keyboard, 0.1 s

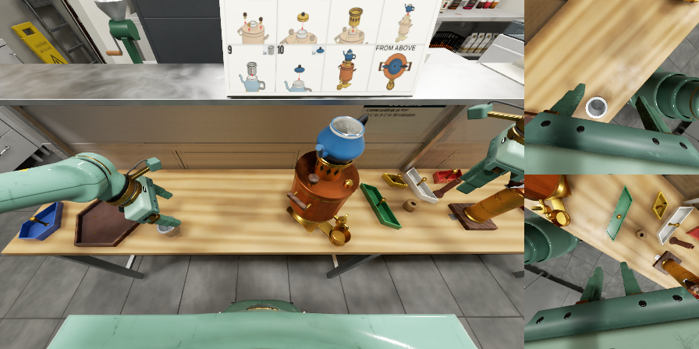R 463 319 230, 1 100 -2, 71 1 71, 32. L -259 449 232, 32 93 18, 50 -1 -86, 91. Base. Head 0 52. Camera 602, 0 78 62, 100 0 0

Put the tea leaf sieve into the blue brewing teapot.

L> a15 f15 s4
